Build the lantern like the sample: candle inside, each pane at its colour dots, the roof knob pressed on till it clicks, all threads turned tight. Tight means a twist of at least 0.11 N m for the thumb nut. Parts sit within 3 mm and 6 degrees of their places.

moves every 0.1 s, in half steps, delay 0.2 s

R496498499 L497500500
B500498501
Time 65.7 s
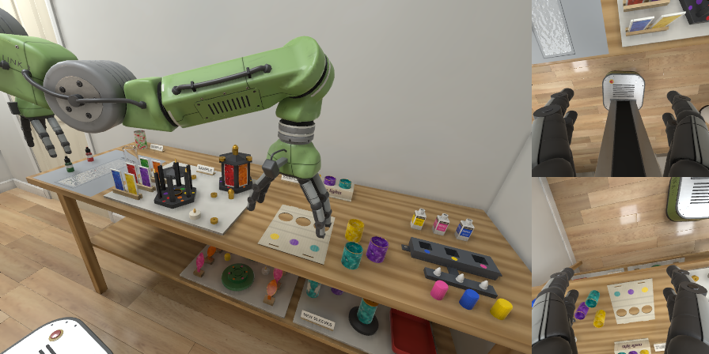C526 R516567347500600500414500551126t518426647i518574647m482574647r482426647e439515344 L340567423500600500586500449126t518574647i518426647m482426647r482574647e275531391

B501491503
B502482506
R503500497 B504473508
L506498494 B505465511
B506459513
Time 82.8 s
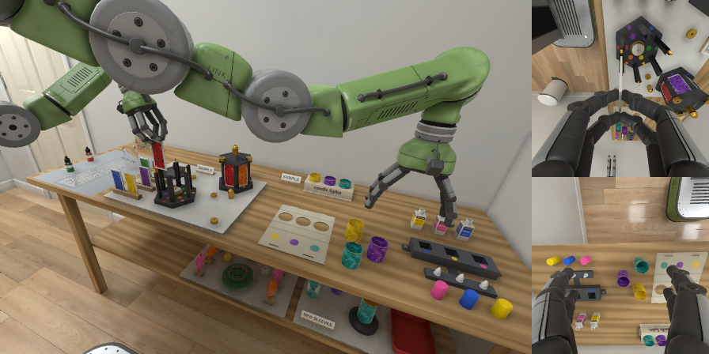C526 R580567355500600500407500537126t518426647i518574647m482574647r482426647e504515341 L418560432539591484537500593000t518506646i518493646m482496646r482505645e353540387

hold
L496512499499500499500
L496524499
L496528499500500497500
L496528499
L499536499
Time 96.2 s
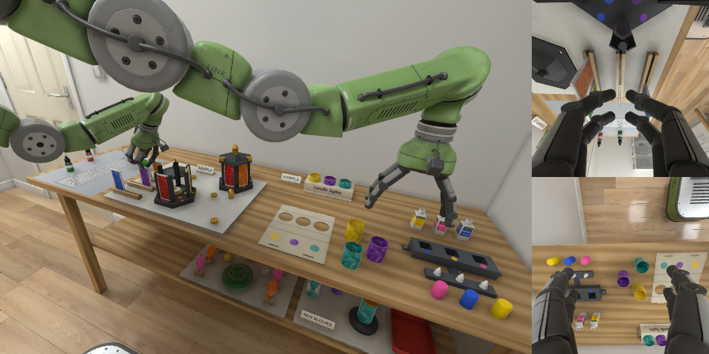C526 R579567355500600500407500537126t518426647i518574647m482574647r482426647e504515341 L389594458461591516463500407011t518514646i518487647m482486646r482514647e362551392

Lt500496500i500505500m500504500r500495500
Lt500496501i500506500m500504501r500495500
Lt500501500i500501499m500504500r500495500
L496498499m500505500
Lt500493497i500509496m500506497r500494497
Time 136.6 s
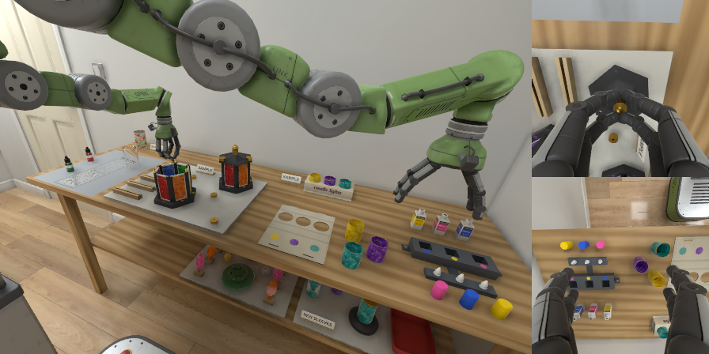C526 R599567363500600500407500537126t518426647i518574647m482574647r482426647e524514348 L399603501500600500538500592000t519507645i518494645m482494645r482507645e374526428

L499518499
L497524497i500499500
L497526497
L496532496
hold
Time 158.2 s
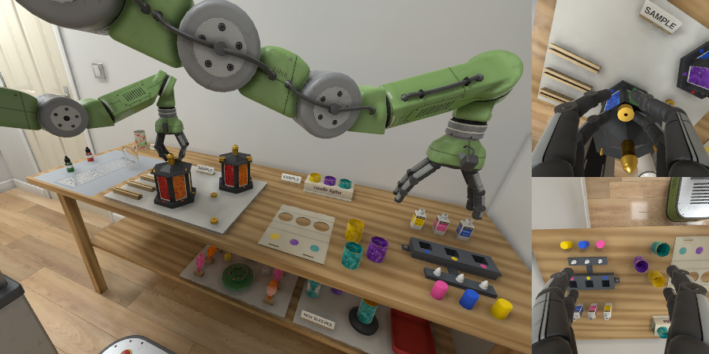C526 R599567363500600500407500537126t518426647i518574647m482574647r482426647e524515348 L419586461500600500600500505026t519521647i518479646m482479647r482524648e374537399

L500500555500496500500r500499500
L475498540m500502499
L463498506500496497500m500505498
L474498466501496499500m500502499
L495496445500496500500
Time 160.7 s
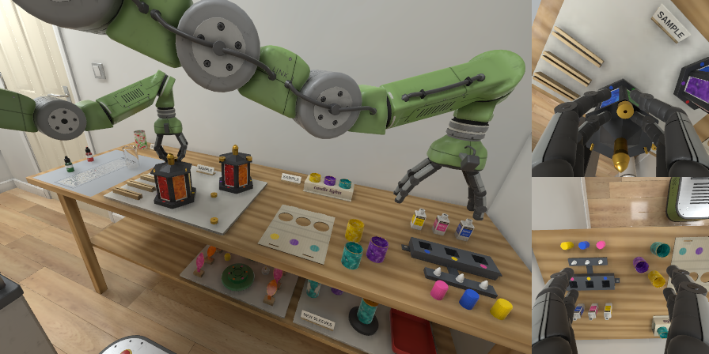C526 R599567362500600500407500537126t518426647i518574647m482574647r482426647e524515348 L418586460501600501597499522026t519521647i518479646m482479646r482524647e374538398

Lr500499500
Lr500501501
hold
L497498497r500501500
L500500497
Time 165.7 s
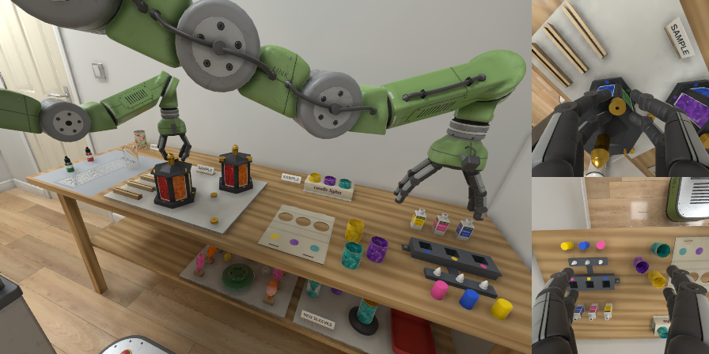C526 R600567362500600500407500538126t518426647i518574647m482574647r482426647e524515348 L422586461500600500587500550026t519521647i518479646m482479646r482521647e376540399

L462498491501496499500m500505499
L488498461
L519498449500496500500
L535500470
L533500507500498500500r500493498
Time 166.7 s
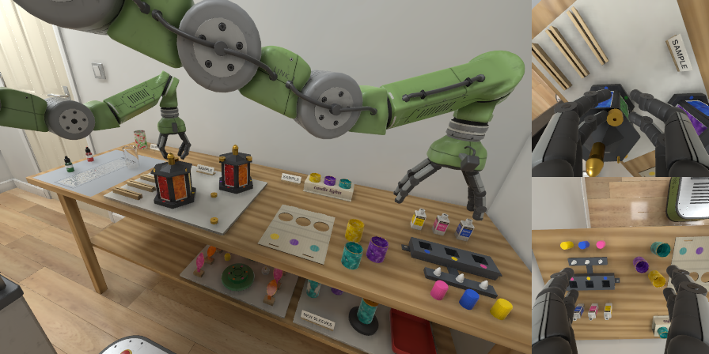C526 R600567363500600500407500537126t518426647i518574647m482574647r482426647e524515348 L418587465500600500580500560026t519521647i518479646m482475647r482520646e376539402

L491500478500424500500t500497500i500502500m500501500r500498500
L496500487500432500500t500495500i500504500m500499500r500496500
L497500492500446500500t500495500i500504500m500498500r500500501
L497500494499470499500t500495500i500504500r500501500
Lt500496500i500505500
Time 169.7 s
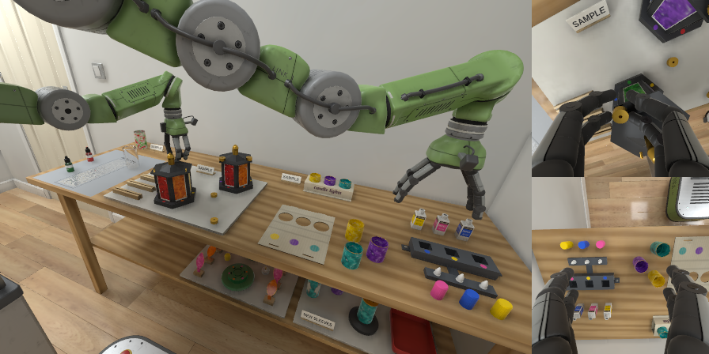C526 R599567363500600500407500537126t518426647i518574647m482574647r482426647e524514348 L423587462500600501570500429019t519518646i518483646m482480646r482520646e377533400

Lr500501500
hold
L496498499500488500500t500499500i500501500m500502500r500499500
L493500502500454500500t500495499i500507499m500507499r500493499
L489500506499424499500t500497500i500503500m500503500r500497500
L486500506499412499500t500493500i500507500m500507500r500493500
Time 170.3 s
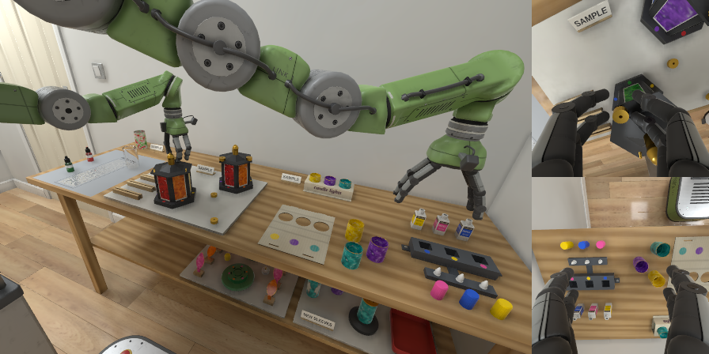C526 R599567363500600500407500537126t518426647i518574647m482574647r482426647e524514348 L423586462500600501571500430031t519524646i518476646m482476646r482524646e377533400

L484500502500416500500t500496501i500504501m500504501r500496501
L486500500500430500500t500496500i500504500m500504500r500496500
L489500497500448500500t500495500i500505500m500499500r500501500
L493500499500474500500t500496498i500506497m500508497r500492497
L496498499500492500500t500491496i500514494m500518493r500482493
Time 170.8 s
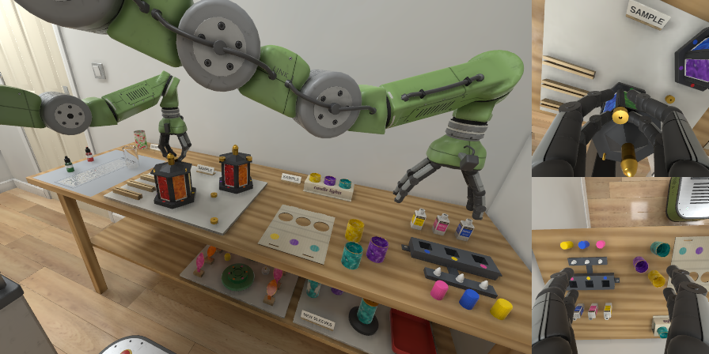C526 R599567363500600500407500537126t518426647i518574647m482574647r482426647e524514348 L420587463501600500600499497016t519516647i518484647m482482647r482519647e376536400

Lt500486493i500521489m500526488r500473488
L500498500500514500500t500488494i500518491m500527487r500472487
L506498500500552500500t500492496i500512494m500526488r500474488
L510498498500584500500t500499499i500502499m500516494r500484494
L513498496500596500500t500507502i500492503m500506498r500494498
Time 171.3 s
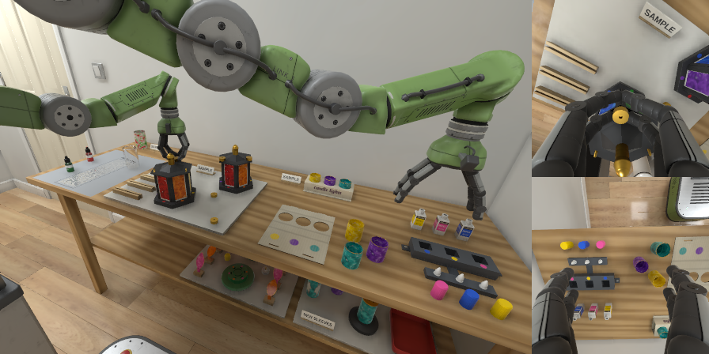C526 R600567363500600500407500537126t518426647i518574647m482574647r482426647e524514348 L420587463500600500600500508000t519507643i518496642m482484646r482518646e376537400

L511498491501594499500i500491503m500505498r500495498
L507498490501578499500t500504501i500494502m500506498r500494498
L501498493500552500500t500499500i500501500m500510497r500491497
L500496500500514500500t500502500i500498500m500505498r500495498
L500496503500488500500t500508502i500490502m500497500r500502500
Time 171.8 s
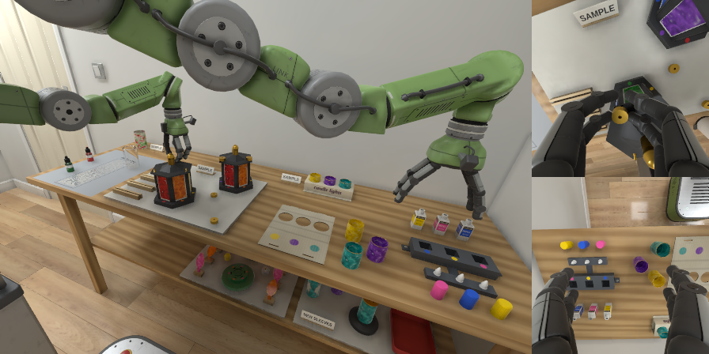C526 R600567363500600500407500537126t518426647i518574647m482574647r482426647e524514348 L423587462500600500578500437008t519513645i518489644m482482647r482518646e377533400

L500496503501486499500t500511502i500487502m500493500r500506500
L499496501m500493500r500506500
hold
Lm500498500
hold
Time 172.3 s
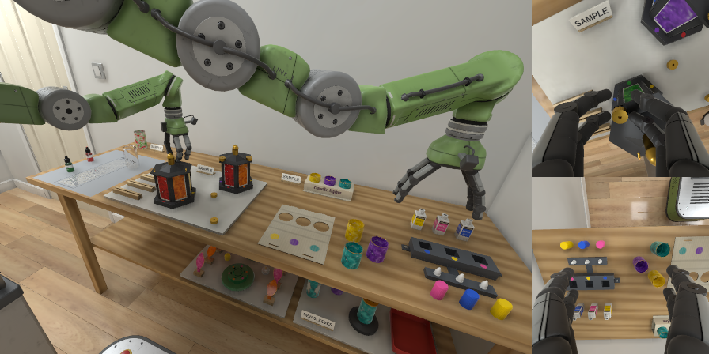C526 R599567363500600500407500537126t518426647i518574647m482574647r482426647e524514348 L424586462500600501572500431028t519523647i518479646m482477647r482522646e377533400

Lm500501500
L497484500
L499466499500498500500t500501500i500498500m500499500r500501500
L503446491500486500500t500502500
L508434483499472501500
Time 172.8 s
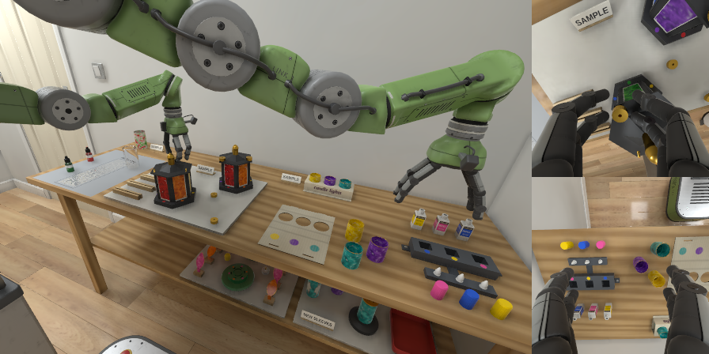C526 R599567363500600500407500537126t518426647i518574647m482574647r482426647e524515348 L423585462500600501572500431031t519524647i518477646m482476647r482524646e377532400

L523436464499460501500
L541446443499452499500
L557470427499446499500
L565496415500444500500
L568520413500444500500
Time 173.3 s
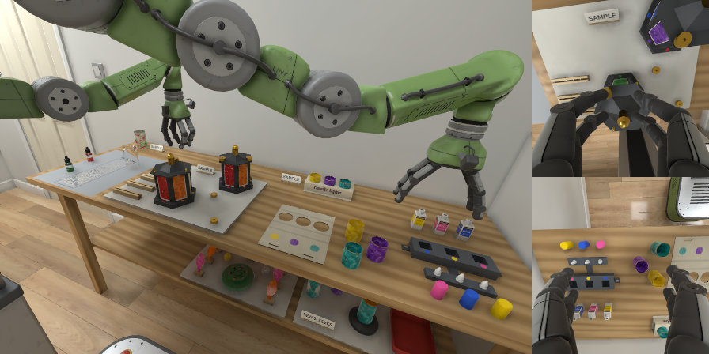C526 R599567363500600500407500537126t518426647i518574647m482574647r482426647e524514348 L428571456500600501587500450035t519526647i518475646m482475647r482525646e379527398

L568536413499442499500
L565546415499442499500
L561552420499442499500
L558558423499442499500
L558564425499442499500
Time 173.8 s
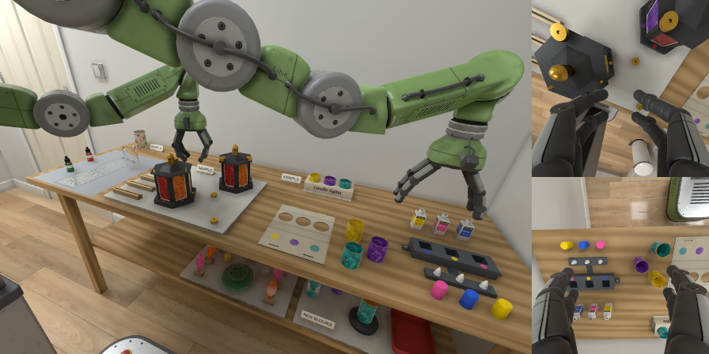C526 R600567363500600500407500537126t518426647i518574647m482574647r482426647e524515348 L448575431500600501600500507035t519526647i518475646m482475647r482525646e385535390

L554572430500442497500
L548578436500442497500
L540578447500448497500
L529576461500454497500
L517562477500464497500
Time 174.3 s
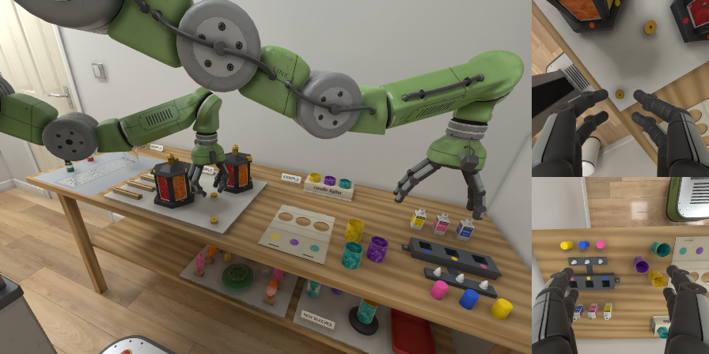C526 R600567363500600500407500537126t518426647i518574647m482574647r482426647e524515348 L462592413499600501584500554035t519526647i518475646m482475647r482525646e393546385

L508542489500476497500
L503522494500486497500
hold
hold
L494520500
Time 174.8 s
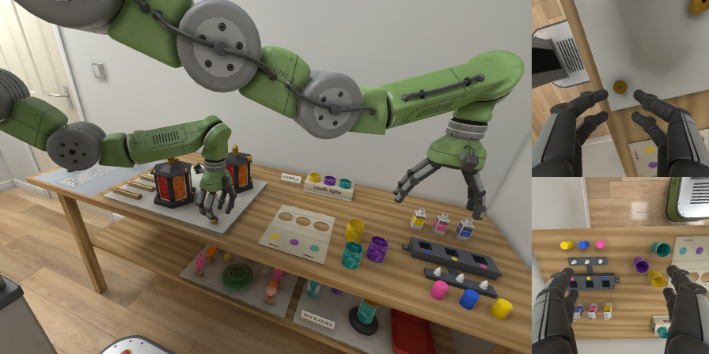C526 R600567363500600500407500537126t518426647i518574647m482574647r482426647e524515348 L469609405500600501561500579035t519526647i518475646m482475647r482525646e395550383

L494540500t500497500i500502500m500503500r500498500
L496542499t500495500i500508500m500505500r500492500
L500530500t500495500i500509500m500505500r500495500
L497516500t500495500i500504500m500505500r500495500
Lt500495500i500504500m500505500r500495500
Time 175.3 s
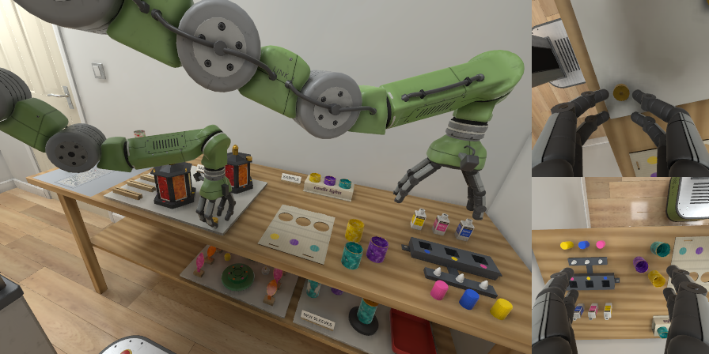C526 R599567363500600500407500537126t518426647i518574647m482574647r482426647e524515348 L469615405500600501561500580032t519524647i518476646m482476647r482524646e394551383

Lt500498499i500502499m500502499r500498499
Lt500496498i500509497m500507497r500494497
L499496499t500492497i500514495m500511496r500489496
L497480500500494500500t500490497i500515495m500512496r500489496
L496458501500484500500t500489496m500509497r500491497
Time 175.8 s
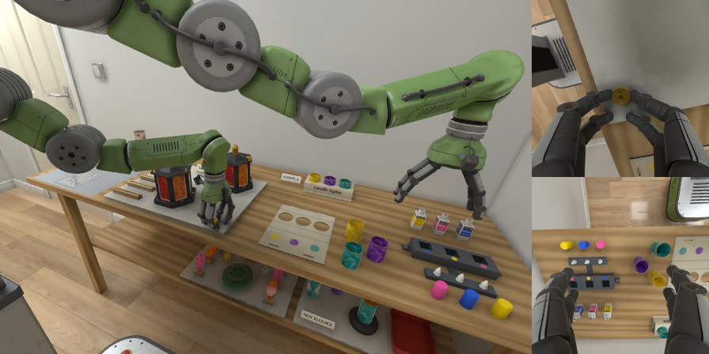C526 R599567363500600500407500537126t518426647i518574647m482574647r482426647e524515348 L469618405500600501561499580020t519519646i518483646m482483646r482516645e394552383

L492436506500468500500t500489496i500515495
L488418516500450500500
L474408533500434500500
L463402550500424500500
L449410567499420501500
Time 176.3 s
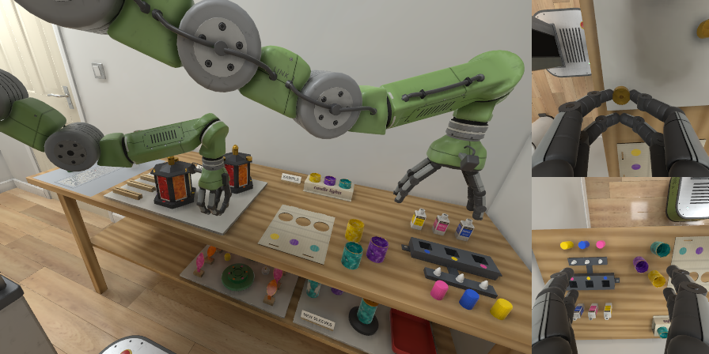C526 R600567363500600500407500537126t518426647i518574647m482574647r482426647e524515348 L467605407500600501540499592018t519518646i518484646m482493642r482506642e393550383

L441424582499418501500
Re501496501 L435440590499418501500e484468534
Re501496501 L434454592499420501500e482460533
Re503496500 L436466586500430503500e482464530
L445478574501440501500e486474529
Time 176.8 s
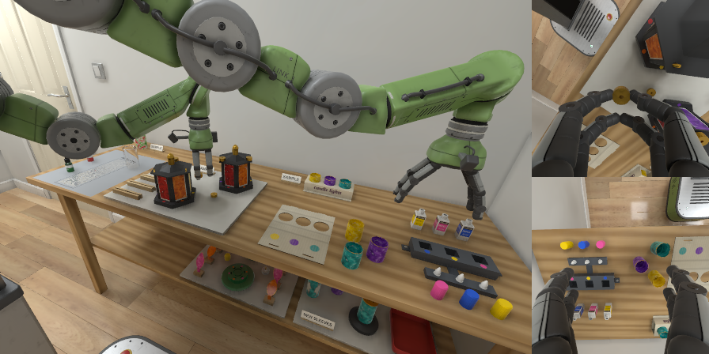C526 R600567363500600500407500537126t518426647i518574647m482574647r482426647e524515348 L454583426501600500467500594018t519518646i518484646m482493642r482506642e389545390

Re500494500 L458486554501456501500e489480520
L471492533500472500500e496490516
L486496514500486500500e500498508
L496498504e504498504
Le504498501
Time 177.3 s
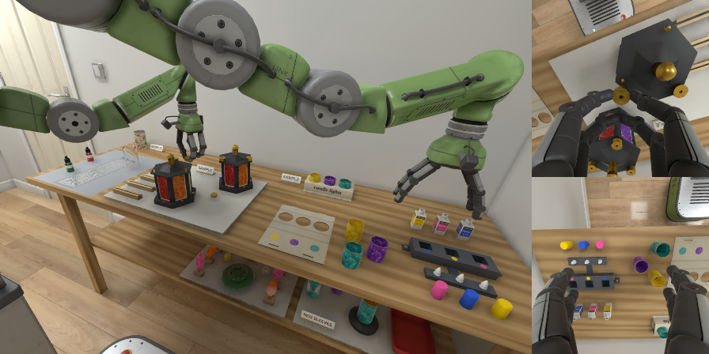C526 R599567363500600500407500537126t518426647i518574647m482574647r482426647e524514348 L442578444501600500426501567018t519518646i518484646m482493642r482506642e385539396

hold
L496500496
L491510492
L488520486
L490522485
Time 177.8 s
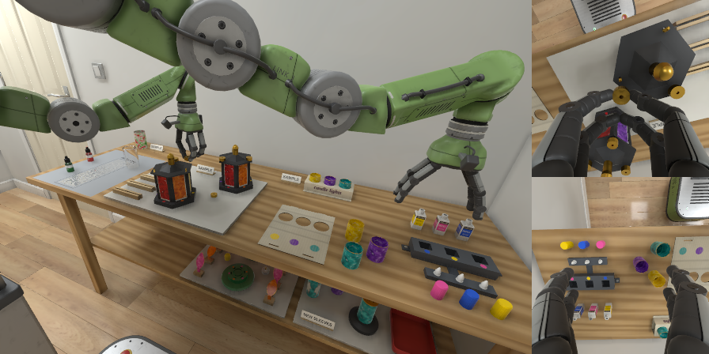C526 R600567363500600500407500537126t518426647i518574647m482574647r482426647e524514348 L441578444500600500425500566018t519518646i518484646m482493642r482506642e385539396

L493520490
L496518496
L497516497
L497514500
L497512497500508500500
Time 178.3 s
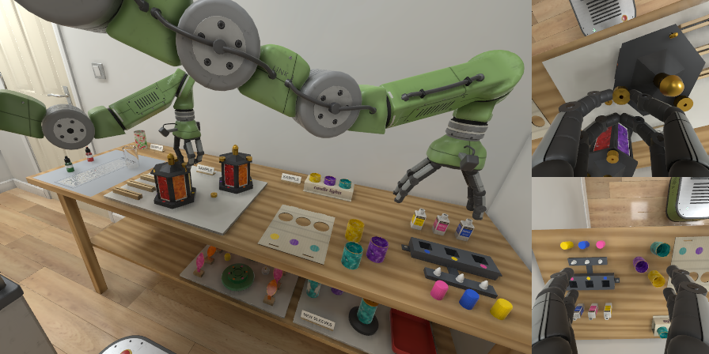C526 R599567363500600500407500537126t518426647i518574647m482574647r482426647e524514348 L440584442500600500425500566018t519518646i518484646m482493642r482506642e383543394

L500506492500550500500
L504502487501594499500
L503500483501614499500
L500500480501618501500
L495500482501618501500
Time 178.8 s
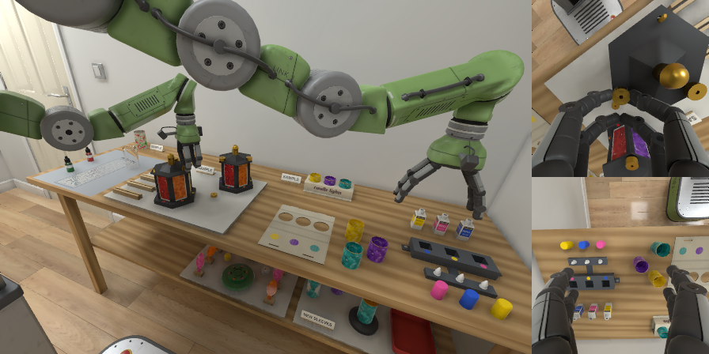C526 R600567363500600500407500537126t518426647i518574647m482574647r482426647e524514348 L441587441501600500454500589018t519518646i518484646m482493642r482506642e382543393

L491500483500608500500
L493500487500568500500
hold
hold
hold
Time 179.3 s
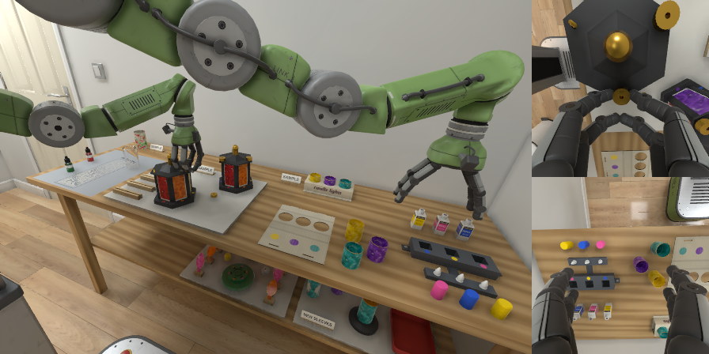C526 R600567363500600500407500537126t518426647i518574647m482574647r482426647e524514348 L440587436500600501546499589018t519518646i518484646m482493642r482506642e380540390

L496500499500506500500t500495498i500508497m500502499r500499499
L496500499500512500500t500501500i500501500m500501500r500499500
L496500496500514500500i500499500m500499500r500501500
L493500496499512499500t500501500i500499500m500498500r500502500
L480496500t500502500i500498500m500497500r500503500
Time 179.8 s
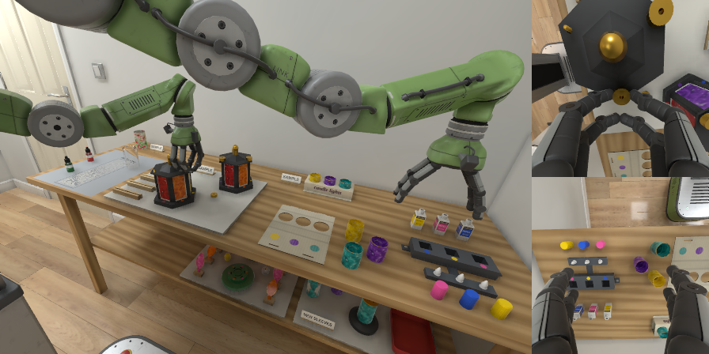C526 R600567363500600500407500537126t518426647i518574647m482574647r482426647e524514348 L440587436500600500551500586020t519519646i518484646m482493642r482507642e380539390

L473494499500500500500i500498500
L500496483500496500500i500498500
L534498474501496499500
L541498492500496500500
L526498519500496500500t500495498
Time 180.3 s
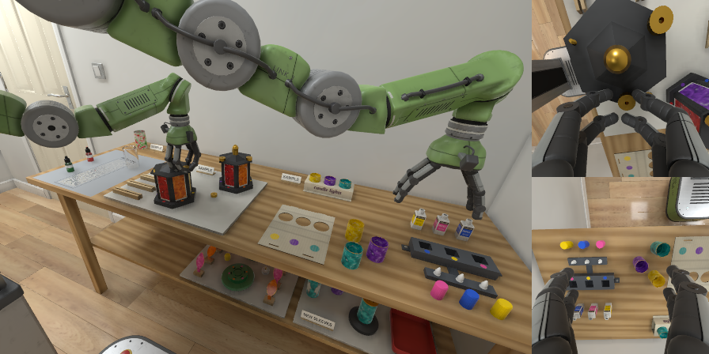C526 R599567363500600500407500537126t518426647i518574647m482574647r482426647e524514348 L438586435500600500555500584028t519525647i518481647m482490643r482510642e378539388

L491498536500496500500t500497499i500499500m500496501r500504501
L457500533500496500500m500493502r500507502
L451500508501496499500i500503499m500494502
L469498478501496499500t500500501i500506499r500504502
L506498465500496500500i500502500m500497502r500503502e500498486
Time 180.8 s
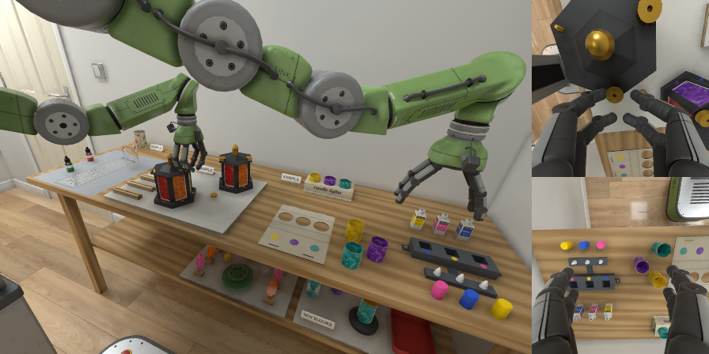C526 R600567362500600500407500538126t518426647i518574647m482574647r482426647e524514348 L442586438500600500552500586031t519521646i518474648m482488643r482512643e381539391

L539500468500496500500m500497502r500503502e524494501
L545500494m500497501r500503501e534492516
L527500521500496500500t499496499e530492524
L488498533
L454498528499496499500m500499500
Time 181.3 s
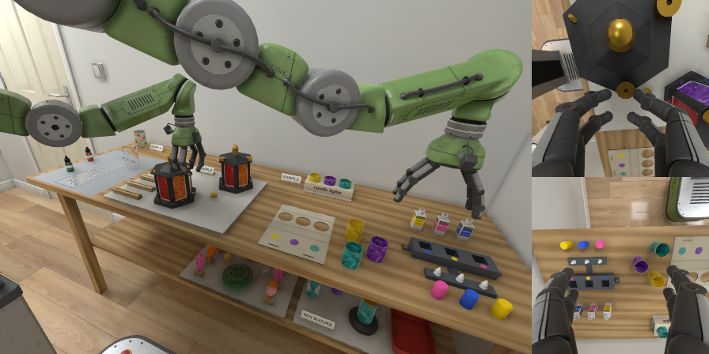C526 R599567363500600500407500537126t518426647i518574647m482574647r482426647e524514348 L443586434500600500549500587027t519523647i518479647m482481646r482519646e381539390

L448498505501496499500
L469498478501496499500i500506498
L509500464500496500500i500502499
L545500471r500501500
L545500496499496501500
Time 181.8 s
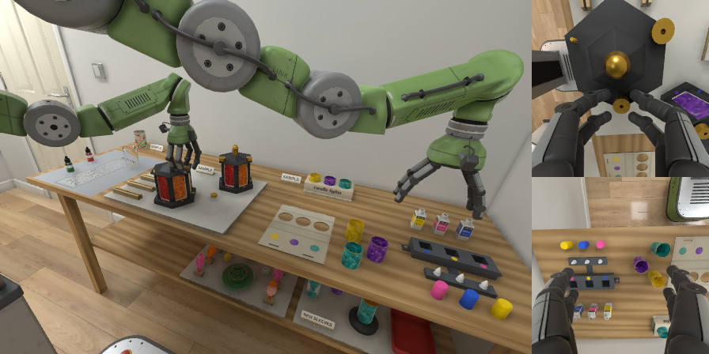C526 R599567363500600500407500537126t518426647i518574647m482574647r482426647e524515348 L436586437501600500545499589026t518521647i518479647m482480646r482520646e377539389

L524500524i500499500
L485498533500496500500
L451498525501496499500
L448498502501496499500
L470498476501496499500i500506499
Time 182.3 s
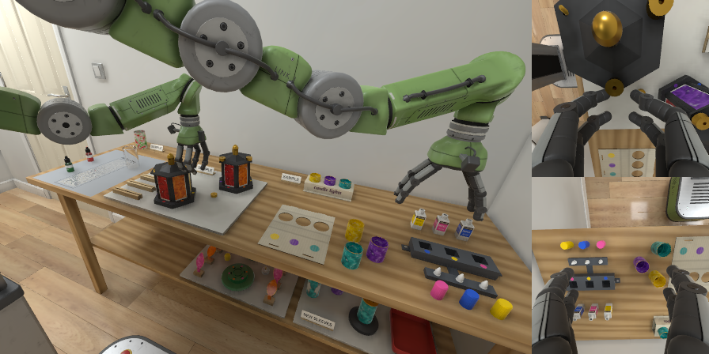C526 R600568362499600500407500538126t518426647i518574647m482574647r482426647e524514348 L443586438499600500542501591030t518521647i518475647m482480646r482521646e383538392

L514500466500496500500
L546500472i500501500
L545500499500498500500
L523500525500496500500
L482498533499496499500
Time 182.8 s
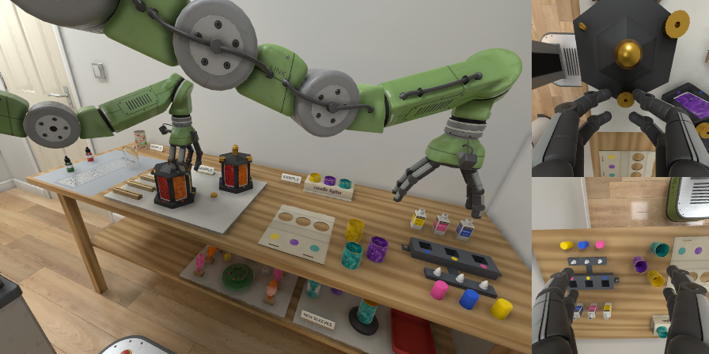C526 R599567363500600500407500537126t518426647i518574647m482574647r482426647e524514348 L441586435500600501538499592029t519524648i518479646m482480646r482521646e380540389

L448498522499496499500
L449498498501496499500
L473498474501496499500i500506499
L514500469500496500500
L546500478i500501500
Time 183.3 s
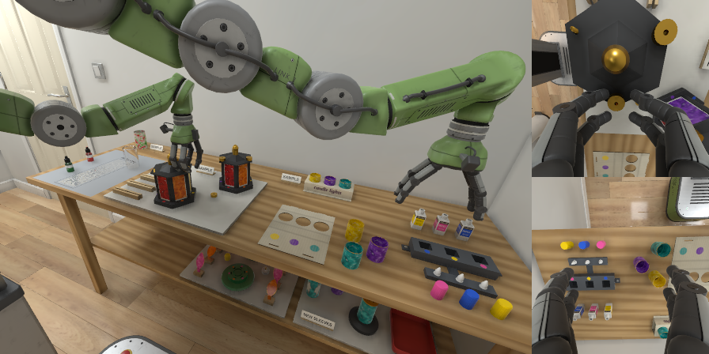C526 R600567362500600500407500537126t518426647i518574647m482574647r482426647e524515348 L439586440500600500535500594029t518521647i518476647m482480646r482521646e379540390

L545500502499496501500
L522500524i500499500
L479498530501496499500
L449498521501496499500
L463498503i500504499
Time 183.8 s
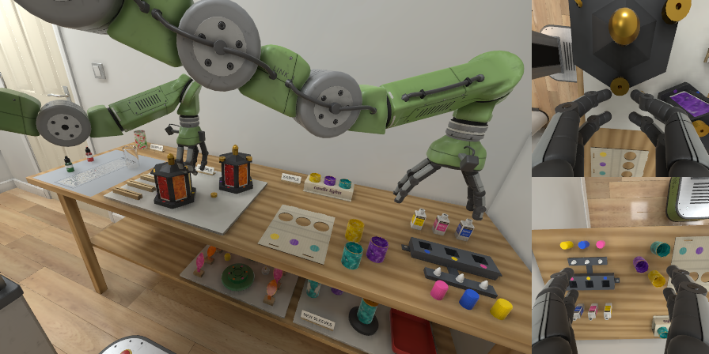C526 R600567363500600500407500537126t518426647i518574647m482574647r482426647e524514348 L444587437500600500531500595026t518521647i518480647m482480646r482521646e384539392

L496498487i500506498
L510500484500500500500i500503499
L510500490i500501500
hold
hold
